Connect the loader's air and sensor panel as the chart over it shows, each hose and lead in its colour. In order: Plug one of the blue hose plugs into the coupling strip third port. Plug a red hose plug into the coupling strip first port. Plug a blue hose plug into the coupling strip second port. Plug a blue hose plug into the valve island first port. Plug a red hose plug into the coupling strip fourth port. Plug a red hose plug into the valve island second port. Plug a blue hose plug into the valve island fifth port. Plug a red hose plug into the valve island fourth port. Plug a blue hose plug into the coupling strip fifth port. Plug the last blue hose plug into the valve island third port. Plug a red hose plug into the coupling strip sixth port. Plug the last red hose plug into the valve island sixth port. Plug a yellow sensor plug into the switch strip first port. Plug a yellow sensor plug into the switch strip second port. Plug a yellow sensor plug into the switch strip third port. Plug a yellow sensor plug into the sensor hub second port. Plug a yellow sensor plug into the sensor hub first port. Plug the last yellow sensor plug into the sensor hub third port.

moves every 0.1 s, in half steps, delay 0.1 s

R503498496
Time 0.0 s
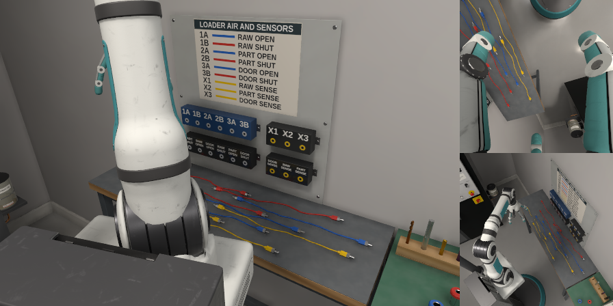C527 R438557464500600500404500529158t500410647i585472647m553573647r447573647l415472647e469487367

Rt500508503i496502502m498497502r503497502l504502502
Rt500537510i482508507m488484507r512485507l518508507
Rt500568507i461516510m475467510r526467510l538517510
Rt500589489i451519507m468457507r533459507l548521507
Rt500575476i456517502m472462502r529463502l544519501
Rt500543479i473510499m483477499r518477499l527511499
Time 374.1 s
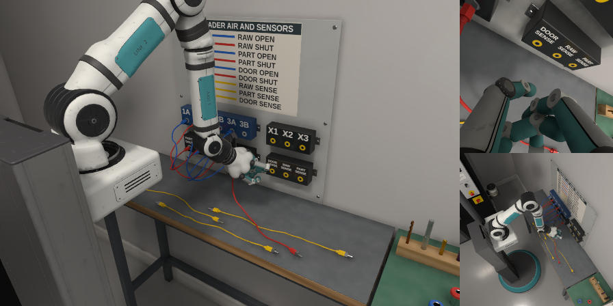C527 R517651504563569536545506411021t500486645i486504620m515522608r492511647l520507592e469507473

R515514456490536497500
R515514456490536497500
R516514458490536499500
R516514458490536501500
R517514456490536501500
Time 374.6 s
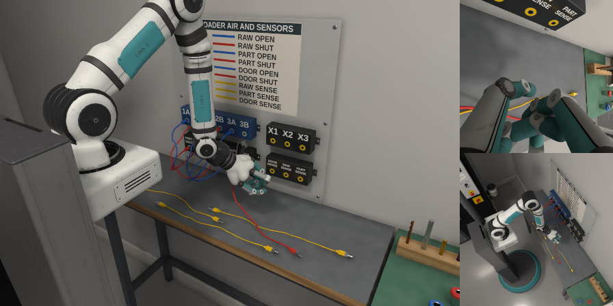C527 R522655491572570507512497401021t500486645i486504620m515522608r492511647l520507592e469511477

R517514456490536501500
R519514456490536501500
R519514456490536501500
R519518456490536501500
R519526456492536503500
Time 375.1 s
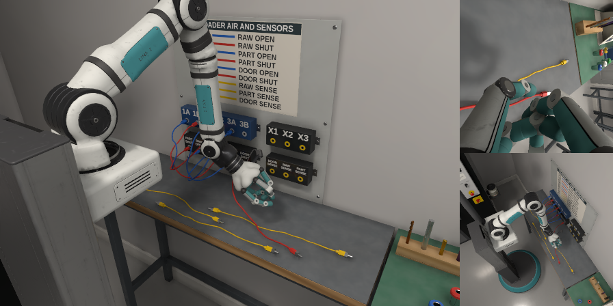C527 R527659478568569476479487403021t500486645i486504620m515522608r492511647l520507592e472517479

R518536458493536503500
R518544458493536503500
R518550458493536503500
R516548458493534503500
R516544462495530503500
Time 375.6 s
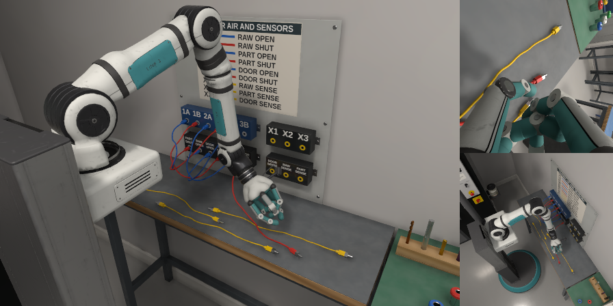C527 R532671466553569450448480417021t500486645i486504620m515522608r492511647l520507592e481531479

R512532473498522502500
R507518483498512502500
R501508490500506500500
hold
hold
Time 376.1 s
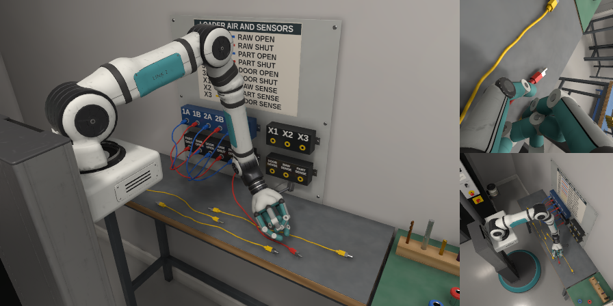C527 R534678461544568441436478426021t500486645i486504620m515522608r492511647l520507592e484537478

hold
R505506493500500502500
R510516485498500502500
R515524480498500502500
R517524478497500504500
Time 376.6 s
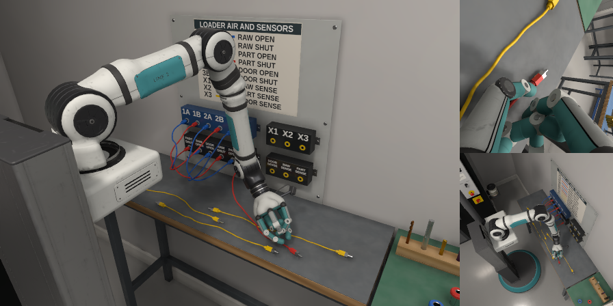C527 R536682458542568440436475427021t500486645i486504620m515522608r492511647l520507592e486541477

R513522482
R508516489
R503508492
R503502494
hold
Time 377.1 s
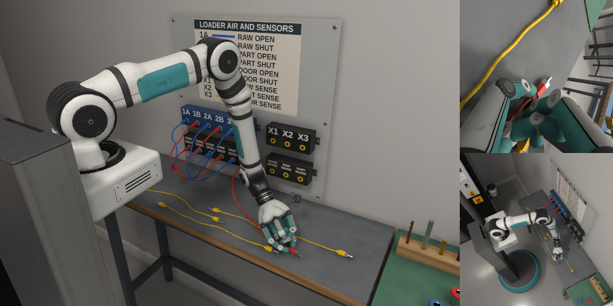C527 R538685455542568440437474427021t500486645i486504620m515522608r492511647l520507592e489545475

hold
hold
Rt500508500r505493499
hold
Rr504494498
Rt500510496r505491496
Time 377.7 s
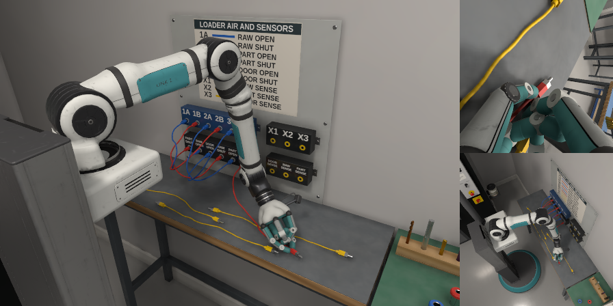C527 R538685455542568440437474427015t500491647i486504620m515522608r494509648l520507592e489545475

Rt500515491r507488493
Rt500515490r508485490
Rt500512492r507484490
Rt500510493r506483490
Rt500508494r505482490
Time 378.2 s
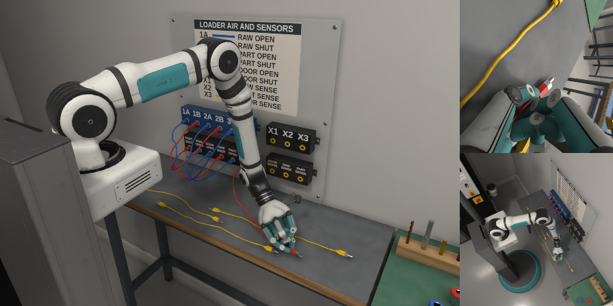C527 R538685455542568440437474427014t500494646i486504620m515522608r495510648l520507592e489545475

hold
hold
R498492500
R498482502500496500500
R495470505502490500500
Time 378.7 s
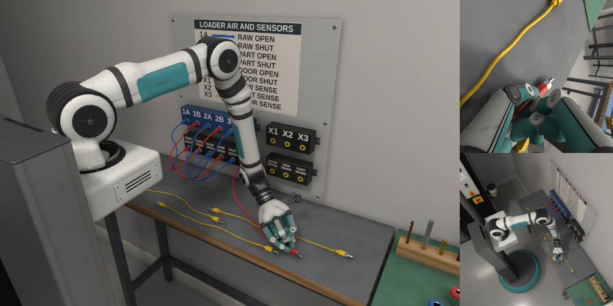C527 R538683456543568441438475426014t500492646i486504620m515522608r494508648l520507592e488543475

R491460509502486500500
R486456514504478501500
R483458520504470503500
R479460521504466503500
R478460523505464505500
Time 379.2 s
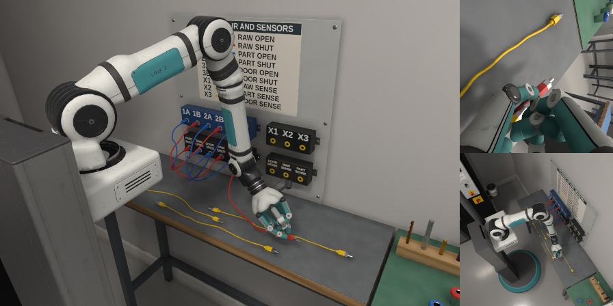C527 R535673461554571454457476413014t500492646i486504620m515522608r494508648l520507592e483529475

R478460523505464505500
R478460523505464505500
R480460523505464505500
R480460523503464505500
R478460527503464505500
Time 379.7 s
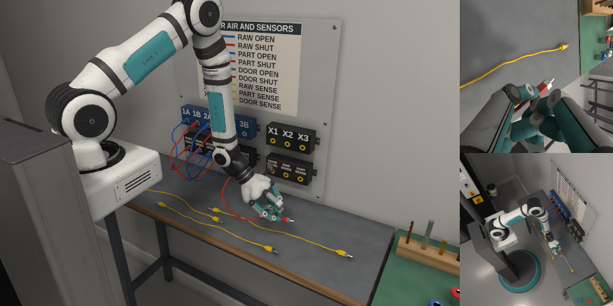C527 R529662469563575478491479403014t500492646i486504620m515522608r494508648l520507592e477514471

R473458532503464505500
R468456536501464504500
R466454539501464504500
R465452543500462502500
R465452543500462502500
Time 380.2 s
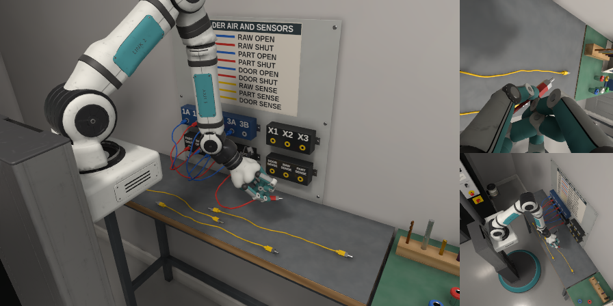C527 R521650480564577501526480406014t500492646i486504620m515522608r494508648l520507592e468501467

R463452543501464504500
R465452543501464504500
R465452545500462502500
R465452545500462502500
R464454549500464502500
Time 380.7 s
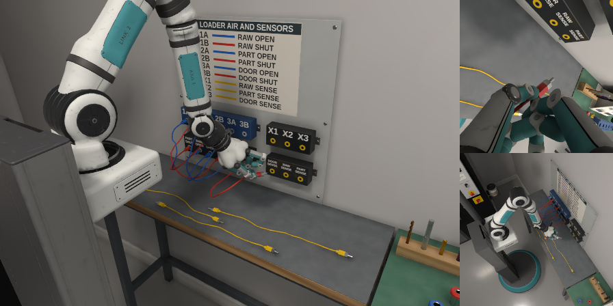C527 R510637494557579523558480421014t500492646i486504620m515522608r494508648l520507592e456489461

R464456555500464502500
R462462565502462500500
R461468573502462498500
R460470577502464498500
R464472580504466499500
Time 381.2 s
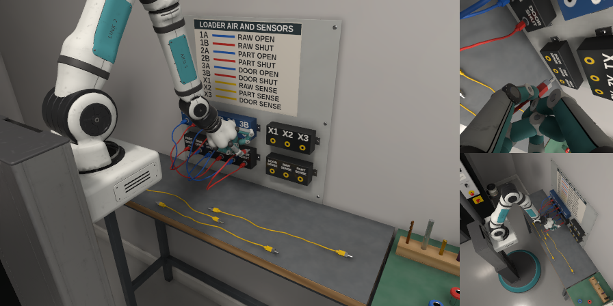C527 R499627514547578541582480446014t500492646i486504620m515522608r494508648l520507592e447483458

R475480575504470499500
R488492567504476499500
R506504555502486500500
R518512543502494500500
R518512529
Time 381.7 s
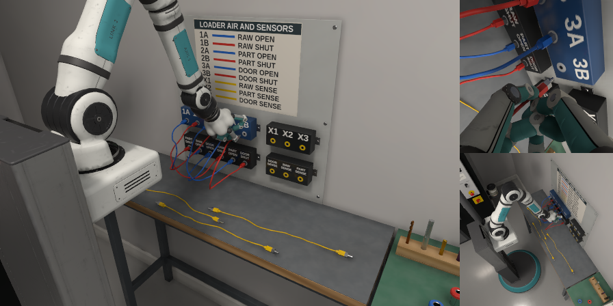C527 R498626533539577551590480461014t500492646i486504620m515522608r494508648l520507592e447486463

R512508516
R505502505
hold
hold
hold
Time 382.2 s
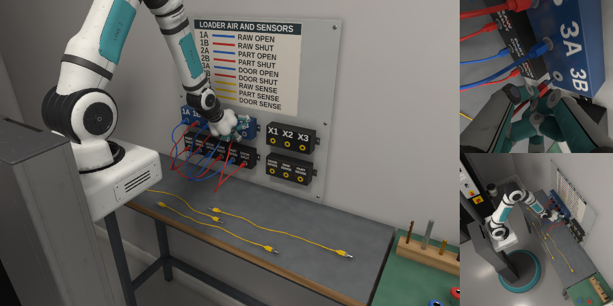C527 R499627534539577551590480461014t500492646i486504620m515522608r494508648l520507592e449488465

hold
R503498496
hold
R501498496
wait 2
R504498501504496499500
R508498503507494495500
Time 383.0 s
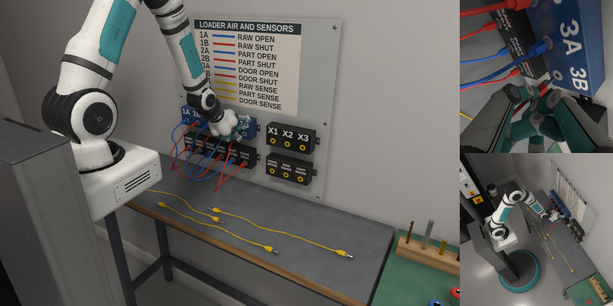C527 R499627534539576552590480462014t500492646i486504620m515522608r494508648l520507592e449488465

R506500503505496497500
R504500503502498498500
R504498501
R504496501
R502496502
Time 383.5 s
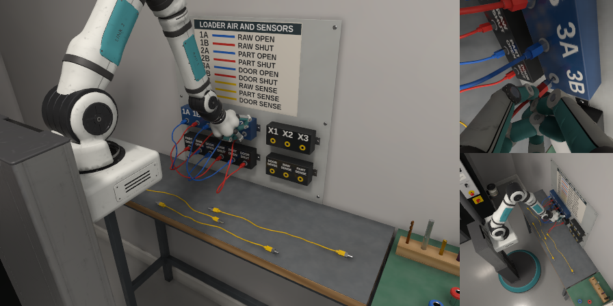C527 R501627536539574555591479463014t500492646i486504620m515522608r494508648l520507592e451489466

R502498502
hold
R502498498
hold
hold
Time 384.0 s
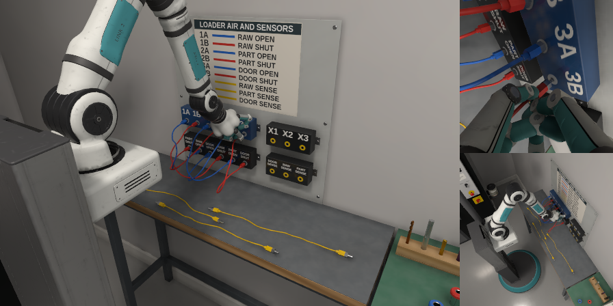C527 R501627536539574555591479463014t500492646i486504620m515522608r494508648l520507592e451489466

hold
R507498507
R512496514
R515496520
R517498521t500506496r505496495
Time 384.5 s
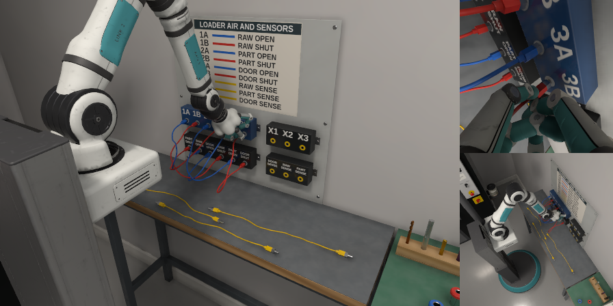C527 R502627538539574554591479464014t500491646i486504620m515522608r493507648l520507592e451490467

R517496521t500511492r507497495
R517496519t500513491r511497494
Rt500515489r514493491
R513496510t500517488r515491491
R508496503t500518488r514492492
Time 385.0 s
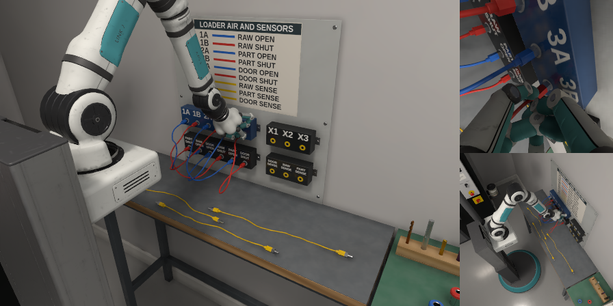C527 R502627539539575554591479464015t500492645i486504620m515522608r493509647l520507592e451490467

R503496496
R503496496
hold
hold
Rt500494502r495500499
Rt500486503r490503500
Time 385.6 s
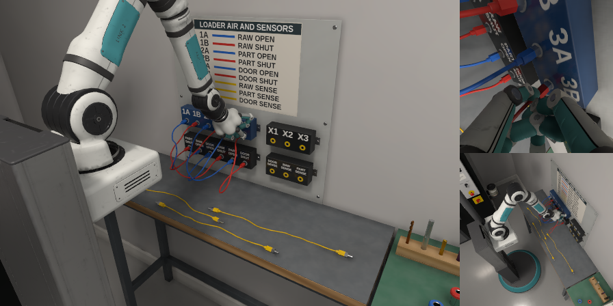C527 R502627539539574555591479464014t500494645i486504620m515522608r495511647l520507592e451490467

Rt500486503r489502500
Rt500486502r495502500
Rt500498499r503500500
Rt500507496r506499500
Rt500511495
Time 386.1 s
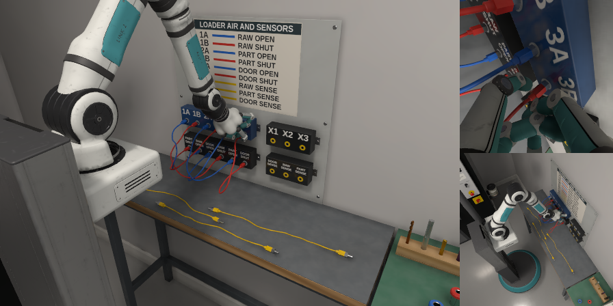C527 R503627539539574555591479463028t500479647i486504620m515522608r488513647l520507592e451490467

Rt500508496
hold
hold
R497490492
R496482485500498500500
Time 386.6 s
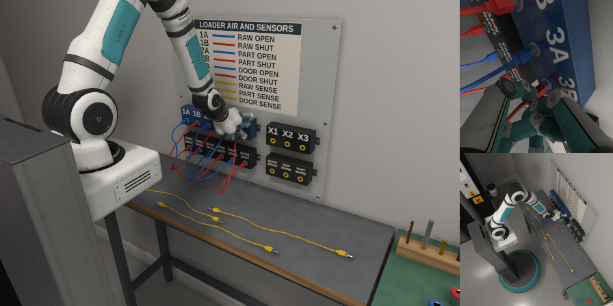C527 R502626539539574555591479463019t500489642i486504620m515522608r491512647l520507592e451489466

R500476476500494500500t500499501
R503476464500488500500
R513486453502482500500t500499502
R522496447502478500500t500498502
R527504443500474500500
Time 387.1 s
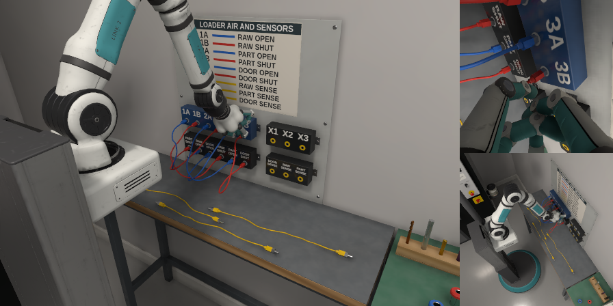C527 R504622530533573559594479474020t500488644i486504620m515522608r491512647l520507592e453485458

R527506441500470500500
R527510439502468500500
R530512436502466500500
R526520435500464500500
R517534442500464500500
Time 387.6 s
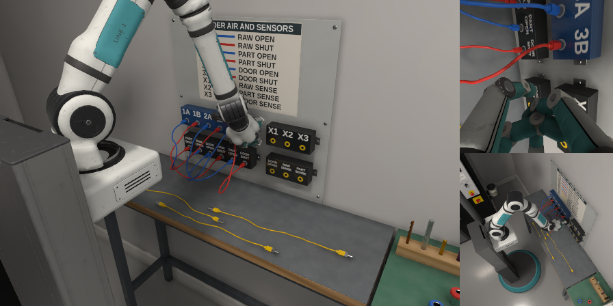C527 R512626513512573568598479506021t500486645i486504620m515522608r491512647l520507592e466489448

R507548453502464500500
R496560459502464500500
R491570464502464500500
R489572466502464500500
R489572466502464500500
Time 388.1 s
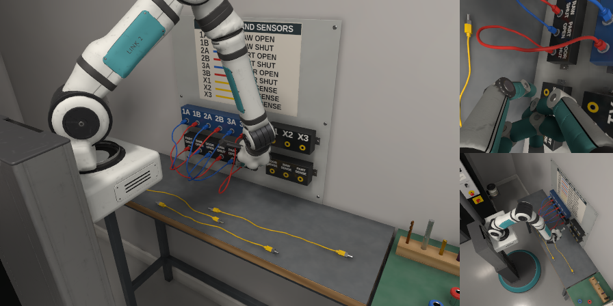C527 R511641503490571569591479535021t500486645i486504620m515522608r491512647l520507592e484504446

R489572468502464500500
R489572468502464500500
R489572468502464500500
R486570474502466500500
R476564484502466500500
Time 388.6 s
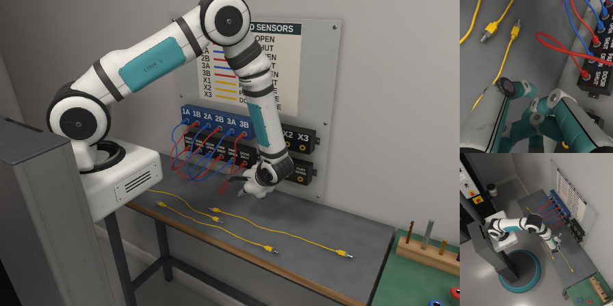C527 R508662494466570563574478564021t500486645i486504620m515522608r491512647l520507592e497524444

R466554497502464500500
R454540513500464500500
R443532528500466500500
R440526534500468500500
R445520530500472500500
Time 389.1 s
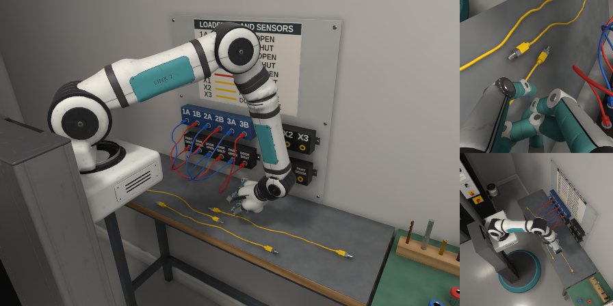C527 R496675496446568549549477584021t500486645i486504620m515522608r491512647l520507592e498536455

R460512522500480500500
R476506513500488500500
hold
R498498500500498500500
hold
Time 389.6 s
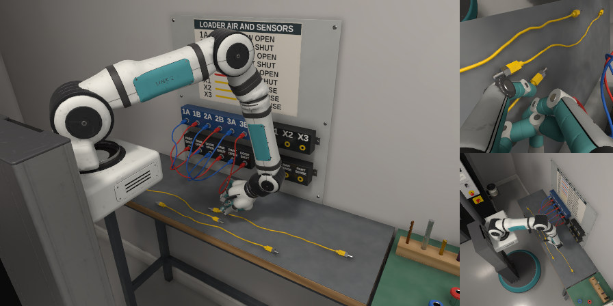C527 R488677500440569541537478590021t500486645i486504620m515522608r491512647l520507592e496538460

hold
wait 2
R498498500
R496498501
hold
hold
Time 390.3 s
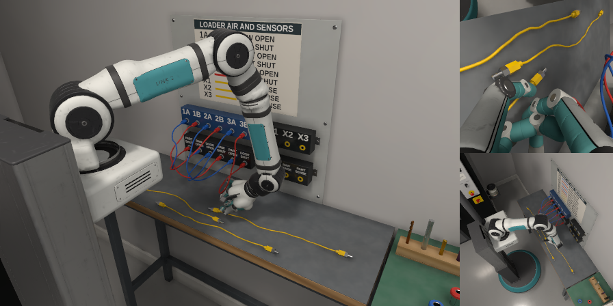C527 R488677501440569541536478590021t500486645i486504620m515522608r491512647l520507592e496538460

R493508505502498500500
R486518512504494499500
R484522516504492499500
R484520514502492498500
R489512506
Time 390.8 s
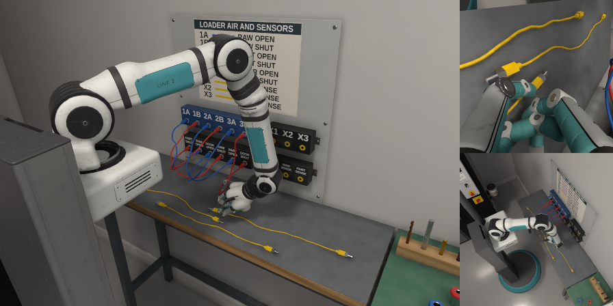C527 R485682504438568539531475592021t500486645i486504620m515522608r491512647l520507592e495543464

hold
hold
hold
R496506501
R493512503
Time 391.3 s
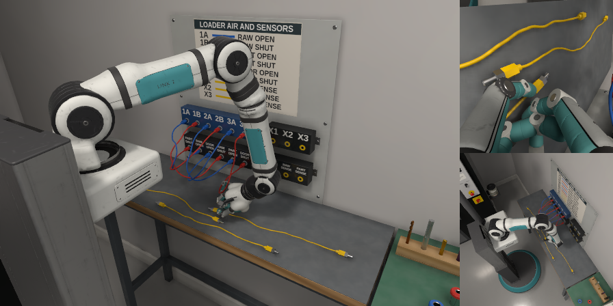C527 R484683504438568539531475592021t500486645i486504620m515522608r491512647l520507592e495544464

R492510503
R492504503
hold
hold
hold
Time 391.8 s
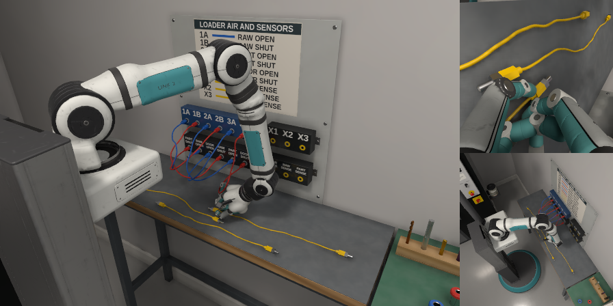C527 R483685505438568539531475592021t500486645i486504620m515522608r491512647l520507592e495545465

Rt500508500r505493499
hold
Rt500506500
Rt500507497r505492496
Rt500512493r507489493
Rt500513491r509486490
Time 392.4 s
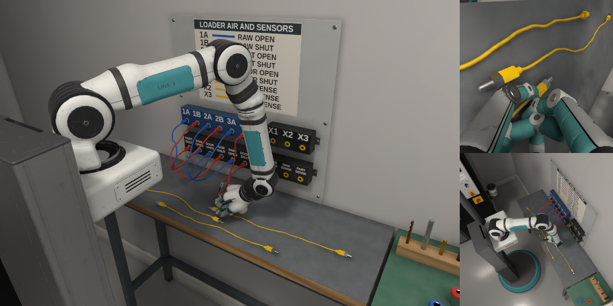C527 R483685505438568539531475592014t500492646i486504620m515522608r494509648l520507592e495545465

Rr509485490
Rr507484490
hold
hold
R503494496
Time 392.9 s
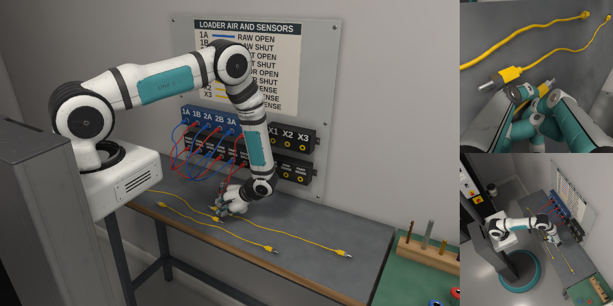C527 R483685505438568539531475592014t500492646i486504620m515522608r495509648l520507592e495545465

R507488491
R517480482500502500500
R526472477500506500500
R532468472500514500500
R536470473498520500500
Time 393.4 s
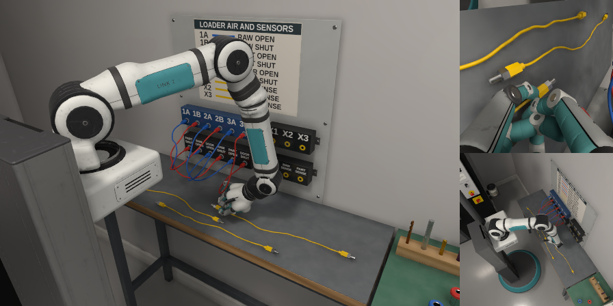C527 R487680502440568542534475591014t500492646i486504620m515522608r495508648l520507592e497540460

R535472479496526501500
R532474487493530503500
R527476492491532505500
R525476496491534505500
R523476497491534505500
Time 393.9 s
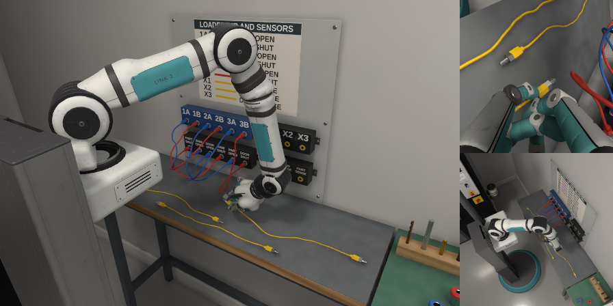C527 R497673498451570552558482579014t500492646i486504620m515522608r495509648l520507592e498532452

R523476497491534507500
R524478500493534507500
R522478499493536507500
R522480501493536507500
R519482505495534507500
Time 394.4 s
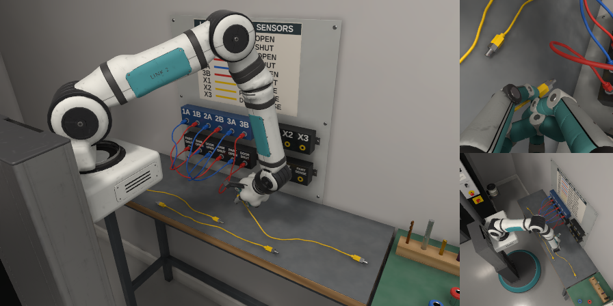C527 R505667498466572561583492556013t500493646i486504620m515522608r495509648l520507592e496525449

R519482509497534508500
R519484509497536508500
R517484509497536508500
R519484511497536508500
R519484511497536508500
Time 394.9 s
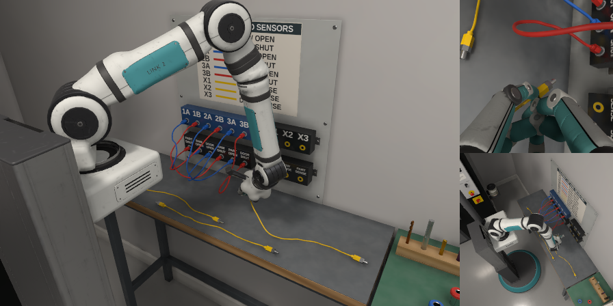C527 R511663501482572567597500525014t500492646i486504620m515522608r495508648l520507592e494520449

R519484511497536508500
R517486511499536508500
R516486514501536508500
R517488521501534508500
R516490527501534506500
